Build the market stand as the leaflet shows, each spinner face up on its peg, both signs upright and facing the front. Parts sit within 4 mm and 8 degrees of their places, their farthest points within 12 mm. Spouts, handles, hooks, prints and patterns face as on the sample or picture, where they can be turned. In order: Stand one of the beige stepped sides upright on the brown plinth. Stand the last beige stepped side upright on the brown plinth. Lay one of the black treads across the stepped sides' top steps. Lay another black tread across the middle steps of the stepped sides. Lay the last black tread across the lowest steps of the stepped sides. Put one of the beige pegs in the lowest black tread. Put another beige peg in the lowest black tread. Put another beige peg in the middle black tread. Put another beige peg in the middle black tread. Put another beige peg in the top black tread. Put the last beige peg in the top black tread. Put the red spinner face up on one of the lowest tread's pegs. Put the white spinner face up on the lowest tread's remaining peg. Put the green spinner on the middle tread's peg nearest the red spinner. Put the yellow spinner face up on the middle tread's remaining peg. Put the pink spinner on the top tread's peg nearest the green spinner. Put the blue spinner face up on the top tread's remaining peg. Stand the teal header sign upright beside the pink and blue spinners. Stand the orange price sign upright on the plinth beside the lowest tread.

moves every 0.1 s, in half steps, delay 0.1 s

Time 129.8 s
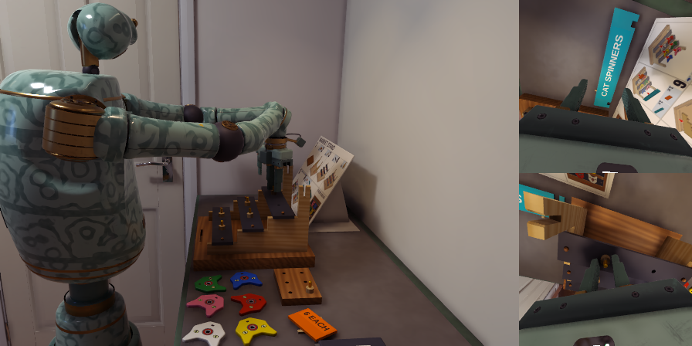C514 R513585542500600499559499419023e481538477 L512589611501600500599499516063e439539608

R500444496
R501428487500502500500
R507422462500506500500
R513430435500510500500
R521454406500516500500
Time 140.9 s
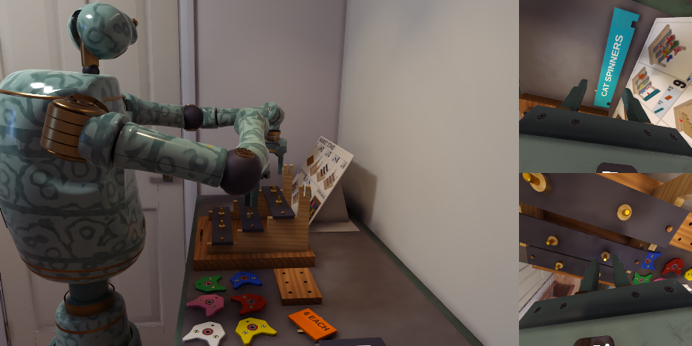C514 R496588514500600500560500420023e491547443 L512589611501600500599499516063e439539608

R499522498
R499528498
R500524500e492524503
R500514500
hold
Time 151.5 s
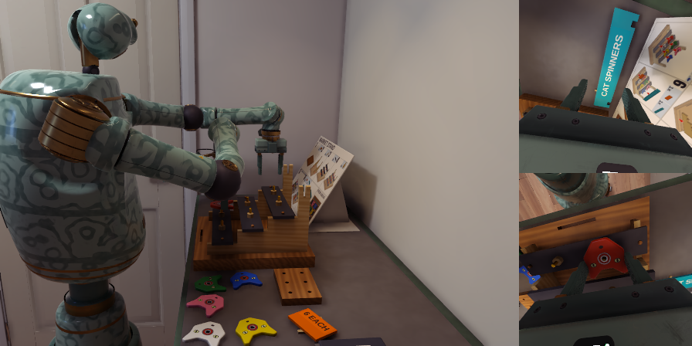C514 R475597538500600499488501599065e480558467 L512589611501600500599499516063e439539608

R500508500503500501500
R500510500503500501500
R500510500
R499514498
R499518498
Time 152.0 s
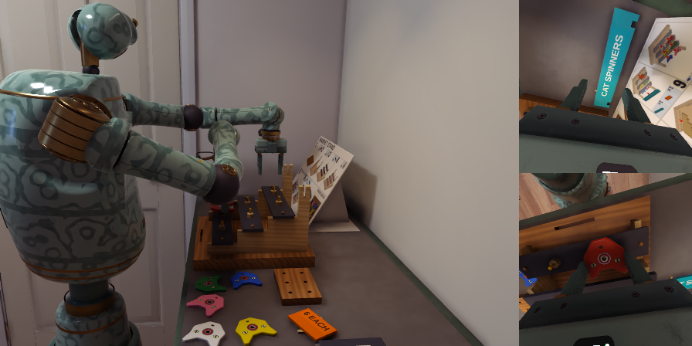C514 R476599538500600501488499599065e479560467 L512589611501600500599499516063e439539608

R499516498
R500510500
hold
hold
hold
R499500498500500500510
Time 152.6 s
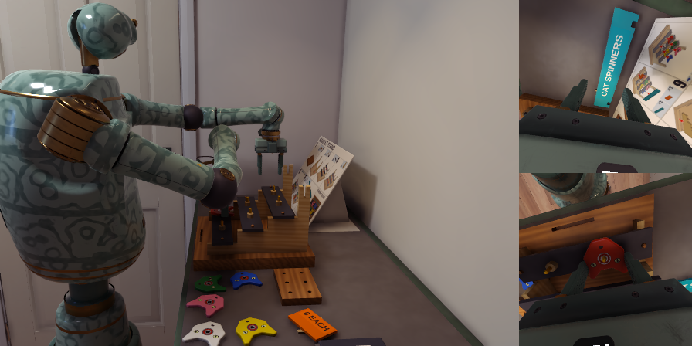C514 R476602538500600501488499599065e478562466 L512589611501600500599499516063e439539608

hold
hold
R498500501
hold
hold
hold
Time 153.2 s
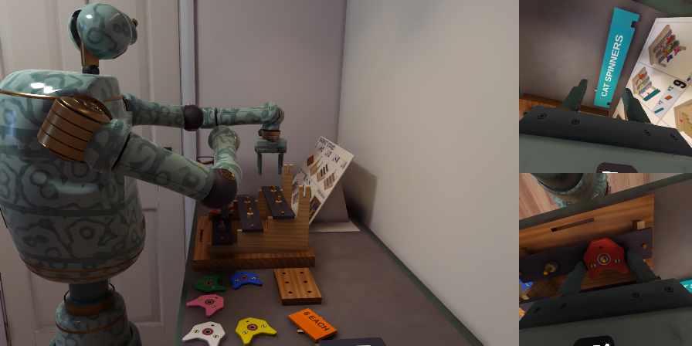C514 R476602538500600501489499599075e478563466 L512589611501600500599499516063e439539608

R500484496
R500470493
R501458478500502500500
R501454457500506500500
R502466421500510500500e537478432
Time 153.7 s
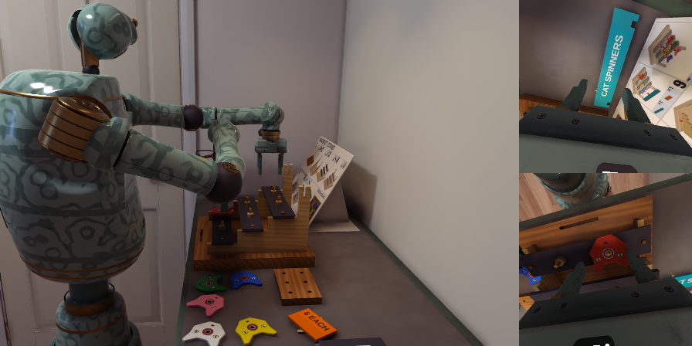C514 R476596535500600501489499599075e481559465 L512589611501600500599499516063e439539608

R503484392500512500500e537490401
R502496376498514501500e529496385
R503500373498514501500
R503502373498514501500
R503504373498514501500e496496373
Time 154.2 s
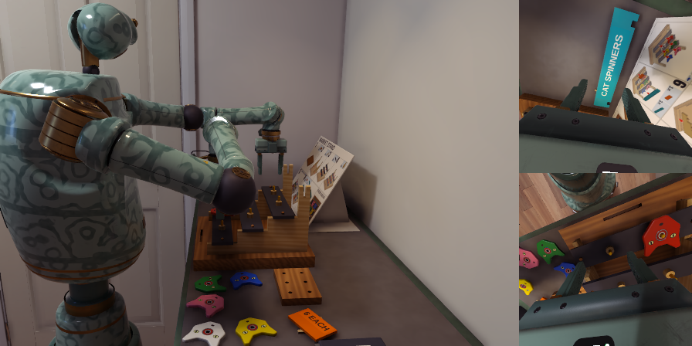C514 R477592506501600502501498600075e489556439 L512589611500600500599499516063e439539608

R504502372497514502500e484498373
R503502370497514502500
R503502373498514501500
R503502373498514501500
R502504371498516501500e429484372
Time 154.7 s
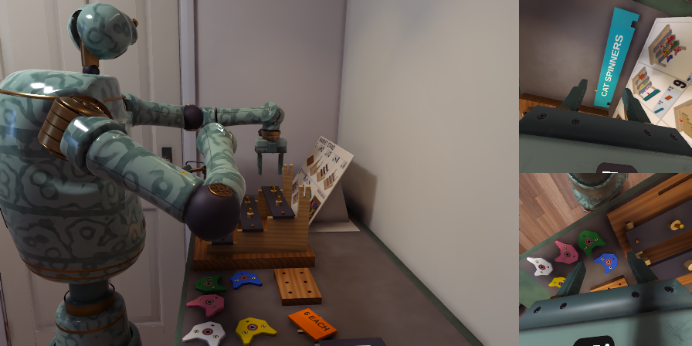C514 R477593472500600502514498599075e483554404 L512589611500600500599499516063e439539608

R502504371498516501500e414476375
R504502372498514501500e403464384
R504502372497514499500e396442391
R502508376497514499500
R501518386498512501500
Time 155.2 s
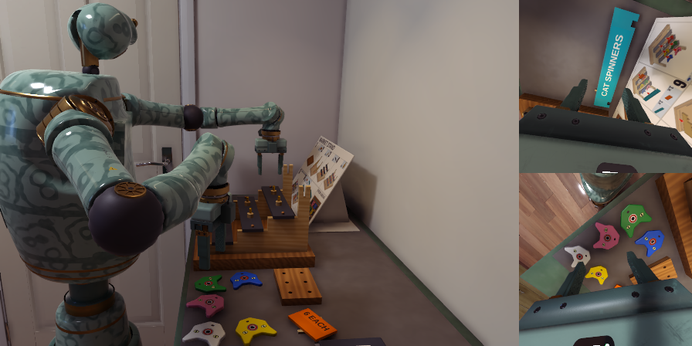C514 R478594439500600501528499596075e459546372 L512589611500600500599499516063e439539608

R503536411498508501500
R504552439497506499500
R502566466
R499570484500502500500
R498556494
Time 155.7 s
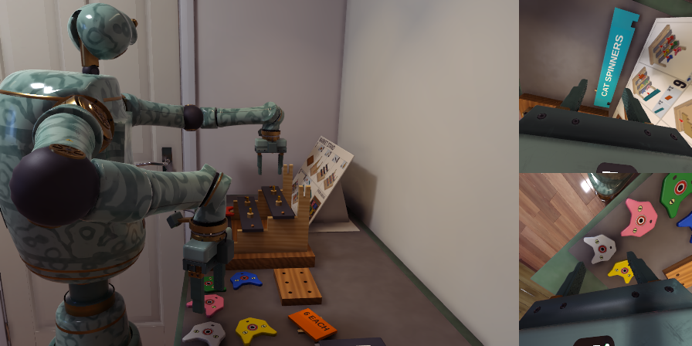C514 R479607421500600500533500594075e443532361 L512589611501600500599499516063e439539608

R499536498
R498518501
hold
hold
hold
R500508500500500500492
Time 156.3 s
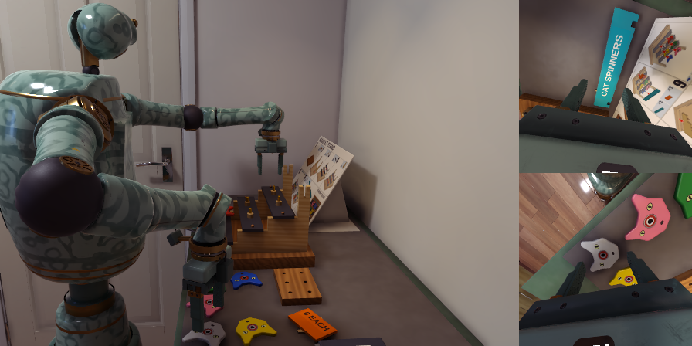C514 R479614421500600500534500594075e444535362 L512589611501600500599499516063e439539608

R500520500
R500528500
R501530502
R500528500
R498522501
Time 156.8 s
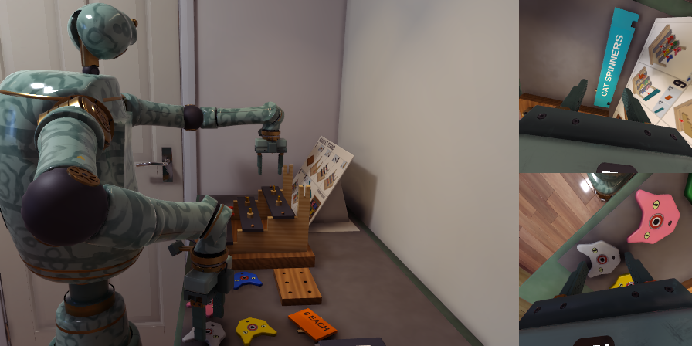C514 R479620421499600500534500594067e445538362 L512589611501600500599499516063e439539608

R498512501499500498500
hold
hold
hold
R499500498500500500460
R500500500500500500460
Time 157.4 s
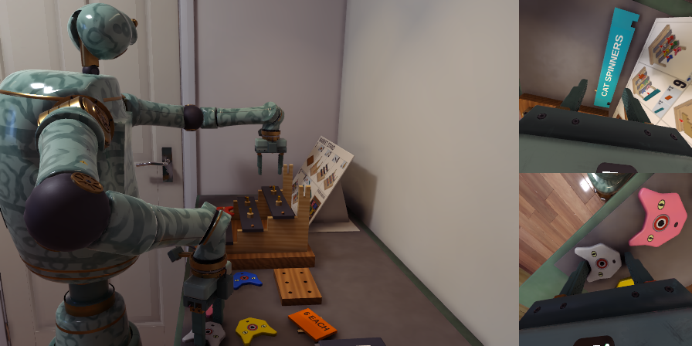C514 R479623421500600500534500594067e445540363 L512589611501600500599499516063e439539608

R500498500500500500460
R500498500500500500490
R500490500500500500490
R500478500500500500490
R500458500
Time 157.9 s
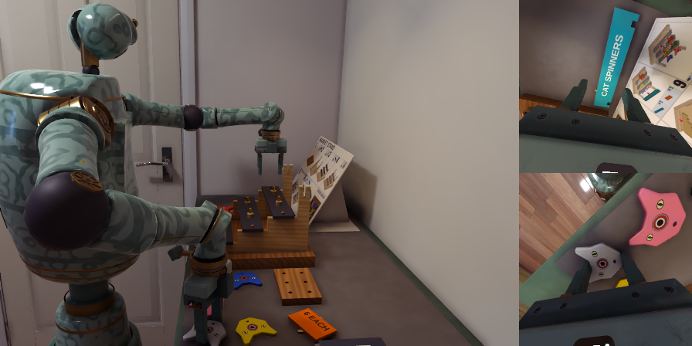C514 R479621421500600500534500594053e445540363 L512589611500600500599499516063e439539608

R498438501
R498422508500494500500
R496410524500484500500
R496416550501468502500
R495440579499450503500
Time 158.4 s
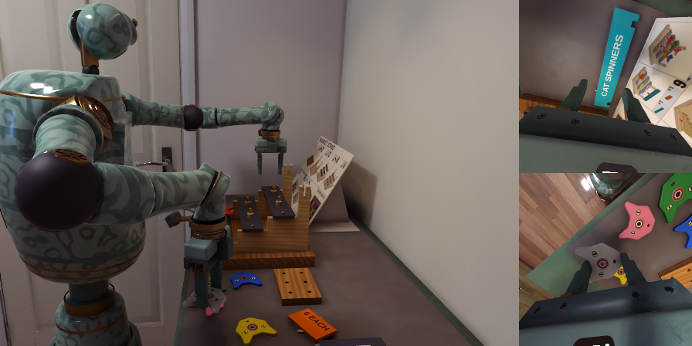C514 R479602424501600500526500597053e444533362 L512589611501600500599499516063e439539608

R495466598498438501500
R496482606500432500500
R494488610500430500500
R494488610500430500500
R494488610503430501500
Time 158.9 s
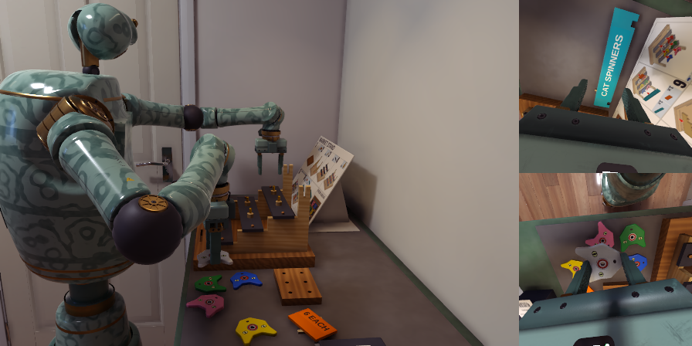C514 R478595451500600499468501595053e464551378 L512589611501600501599499516063e439539608

R493490609503430501500
R493490609502430499500
R493488609502432499500
R493488609501432502500
R493488609501430502500e531498613
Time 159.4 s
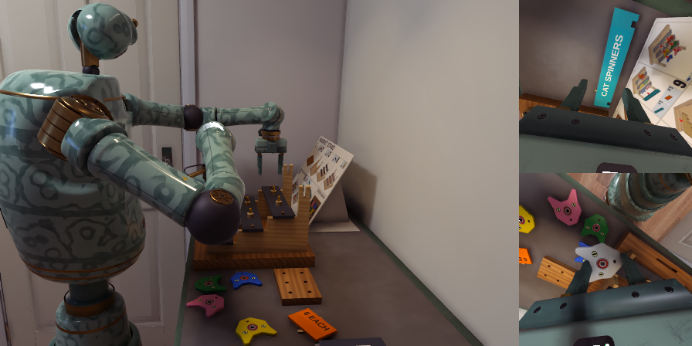C514 R476592480500600499417501556053e483558408 L512589611501600501599499516063e439539608

R493488609503430501500e524490610
R493488606503432501500e515490606
R493498594503440501500e505496591
R495514574502452499500e492512569
R497528547502468499500e483530544
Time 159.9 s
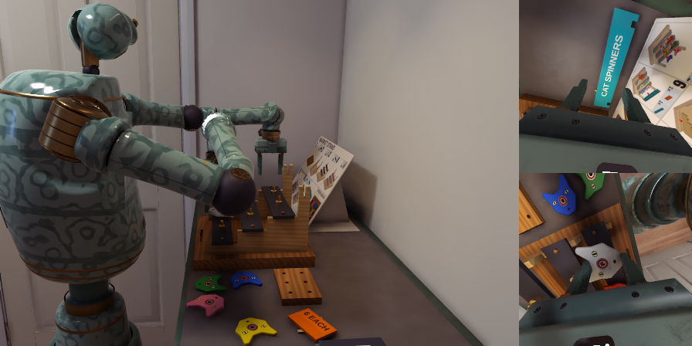C514 R475591507500600499400500499053e489556437 L512589611500600500599499516063e439539608

R499534522503486501500
R502528506503496501500
hold
hold
hold
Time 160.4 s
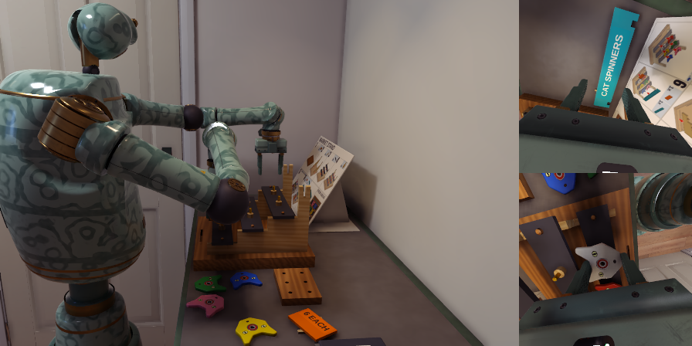C514 R475597511500600500401500488053e486562443 L512589611500600500599499516063e439539608

R500504500
R500510500498500501500
R498512501
R497512499
R499516498
R499518498
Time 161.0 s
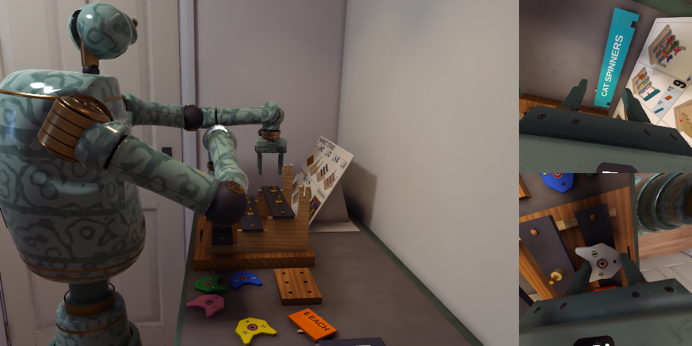C514 R475599512500600499401500488053e485564443 L512589611500600500599499516063e439539608

R499514498
R500510500
hold
hold
hold
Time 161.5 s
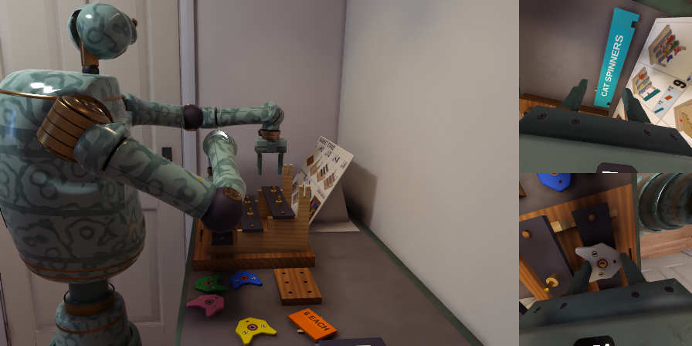C514 R475602512500600499401500488053e483567442 L512589611501600500599499516063e439539608

R500500500
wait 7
R500500500500500500510
R500500500500500500508
hold
hold
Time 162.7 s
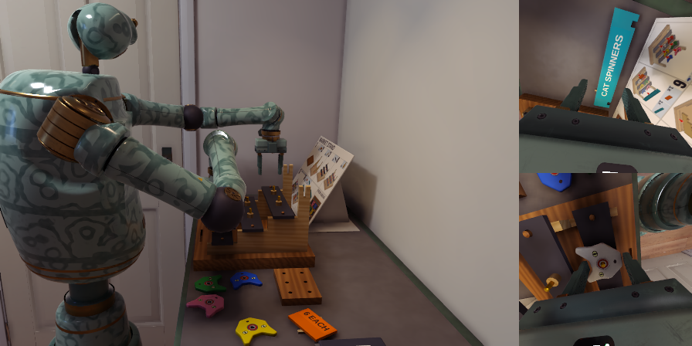C514 R475602512500600499401500488061e483567443 L512589611500600500599499516063e439539608

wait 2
R498486497500500500506
R497472492
R497462476500498500500
R496462455500496500500
R494480423500492500500
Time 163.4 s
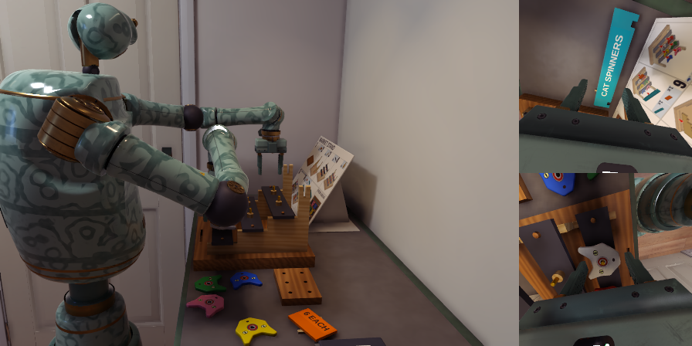C514 R475597509500600499401500488067e486562441 L512589611501600500599499516063e439539608

R492504394500490500500
R489520377500490500500e473526375
R489526374500488500500e455532372
R489534382500488500500e441534376
R489542393498490501500e430534388
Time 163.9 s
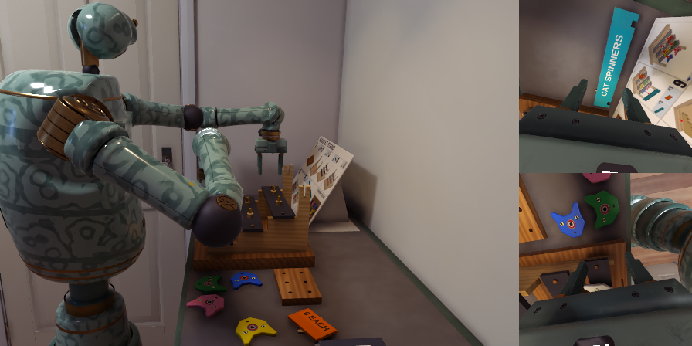C514 R473598483500600501402500479067e482564414 L512589611500600500599499516063e439539608

R493554422498492501500
R495562451
R497554476
R499538491
R501520497
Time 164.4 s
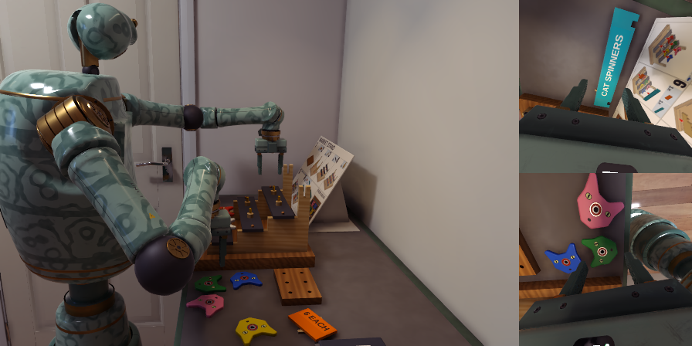C514 R471611465500600501404500474067e464574395 L512589611501600500599499516063e439539608

hold
hold
hold
R498510501
R498520501
